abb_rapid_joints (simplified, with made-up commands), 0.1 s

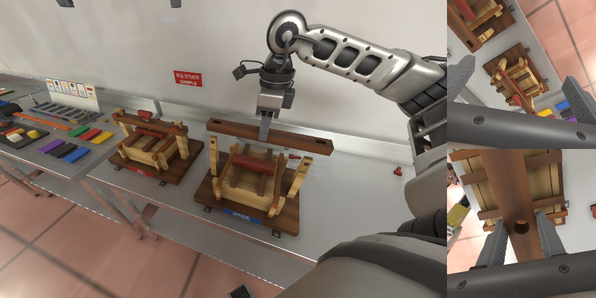R joints 95 65 -77 116 -80 105 8, 375 -276 252, 0 -1 -100, 71 -70 1, 36. L joints 152 -14 -136 43 -11 107 -138, 402 -38 504, 0 0 -100, 0 100 0, 110. Torso joints 410. Base. Head -25 42. Camera 116 -35 490, 67 -32 -67, -42 -91 0
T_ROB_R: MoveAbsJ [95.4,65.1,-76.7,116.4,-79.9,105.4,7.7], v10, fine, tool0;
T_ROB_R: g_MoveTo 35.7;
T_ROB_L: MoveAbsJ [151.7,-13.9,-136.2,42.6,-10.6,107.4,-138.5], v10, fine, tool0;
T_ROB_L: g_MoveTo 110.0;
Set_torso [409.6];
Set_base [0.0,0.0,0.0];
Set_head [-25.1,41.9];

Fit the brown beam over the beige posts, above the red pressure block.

T_ROB_R: MoveAbsJ [93.1,64.0,-77.6,117.7,-81.6,102.9,9.7], v200, fine, tool0;
T_ROB_R: g_MoveTo 25.6;
T_ROB_L: MoveAbsJ [151.7,-13.8,-136.2,42.7,-10.6,107.3,-138.5], v10, fine, tool0;
